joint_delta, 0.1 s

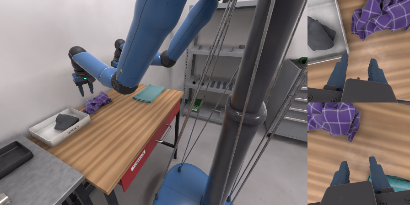R joints -5 28 81 5 -93 -16, 649 -142 1026, 26 11 -96, 38 -92 0, 41. L joints -9 28 80 3 -93 -12, 649 112 1027, 26 -10 -96, -37 -93 0, 41. Torso joints 815. Base. Camera -43 547 1361, 43 -75 -50, -88 -48 -4

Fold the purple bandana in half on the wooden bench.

R494492492495528524497 L501500500501500499500
